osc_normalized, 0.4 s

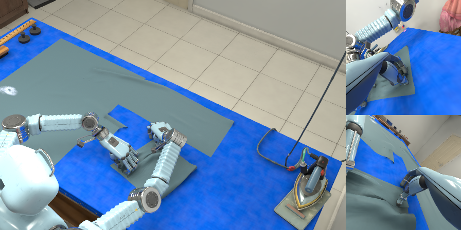R 747 -59 17, 0 -1 -100, 55 84 -1, 54, tips 16 54 128, 25 124 127, 7 124 127, -11 125 123, -27 127 107. L 547 -25 17, 0 -1 -100, -5 100 -1, 20, tips 16 -72 126, 25 -109 127, 6 -109 127, -11 -110 123, -27 -113 106. Camera -272 -700 1478, 60 33 -73, 53 -84 5

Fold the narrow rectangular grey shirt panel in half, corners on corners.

[0.000, 0.000, 0.000, 0.000, 0.000, 0.000, 0.00, -0.006, 0.007, 0.000, 0.000, 0.000, 0.000, 0.000, 0.000, 0.000, 0.000, 0.000, 0.000, 0.000, 0.000, 0.000, 0.003, -0.030, 0.001, 0.000, 0.000, 0.000, 0.42, 0.006, 0.008, -0.012, -0.002, -0.024, 0.006, 0.000, -0.032, 0.002, 0.000, -0.029, 0.000, 0.000, -0.030, 0.001]
